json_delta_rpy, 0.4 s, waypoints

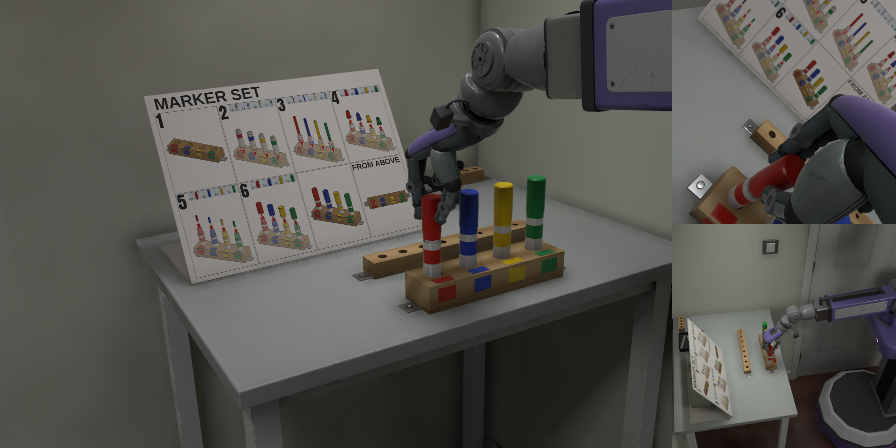R 672 47 128, 0 0 -100, 98 18 0, 17, tips 15 31 121, 23 63 123, 7 63 123, -8 29 64, -17 31 57. Base. Camera -84 503 425, 87 -37 -33, -40 -91 -5

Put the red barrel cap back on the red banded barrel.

{"arm": {"position": {"x": -0.5, "y": 0.0, "z": -12.4}, "grip": 0.01, "thumb": {"thumb_x": 5.0, "thumb_y": 32.0, "thumb_z": -17.0}, "index": {"index_x": -2.0, "index_y": -19.0, "index_z": -6.0}, "middle": {"middle_x": -1.0, "middle_y": -17.0, "middle_z": -8.0}, "ring": {"ring_x": -0.2, "ring_y": 0.3, "ring_z": -1.2}, "little": {"little_x": 0.6, "little_y": 0.1, "little_z": 0.7}}, "base": {"forward": 0.1, "left": 0.1, "turn_left": 0.0}}
